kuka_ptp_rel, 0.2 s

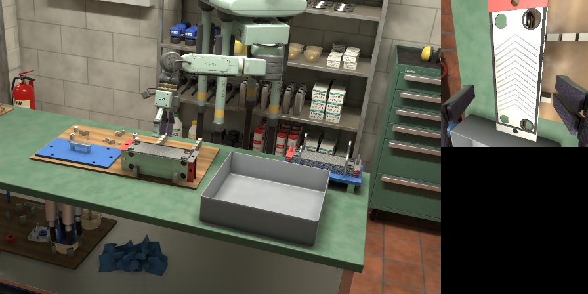R joints 20 105 90 79 92 84 26, 580 -560 155, 26 -19 -95, -76 56 -33, 104. Torso joints 603. Base. Camera 2142 -1042 870, -83 37 -42, 38 92 7

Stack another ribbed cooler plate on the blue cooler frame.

PTP_REL {A1 7.38, A2 -1.84, A3 0.27, A4 -17.63, A5 -6.57, A6 7.65, A7 10.39}
